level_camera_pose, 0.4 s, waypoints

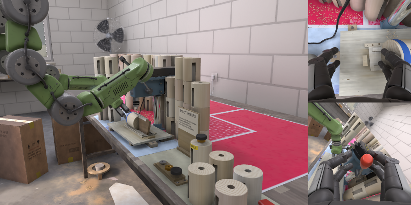R -103 111 1170, -20 13 97, 64 -73 23, 34, tips 18 -25 146, 18 25 146, -18 27 147, -18 -25 147. L -172 391 1412, 51 82 25, 43 0 -90, 104, tips 18 60 146, 18 -60 147, -18 -60 146, -18 59 147. Base. Camera 466, -1 22 98, 100 2 0
R474528542480513597564427523034t500500500i500500500m500500500r500500500 L457598603551582525543500410104t500500500i500500500m500500500r500500500 B500500500

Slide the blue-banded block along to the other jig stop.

R474528542480513597565427523034m500495499 L460598598551582524543500410104i500499500m500499501r500502499
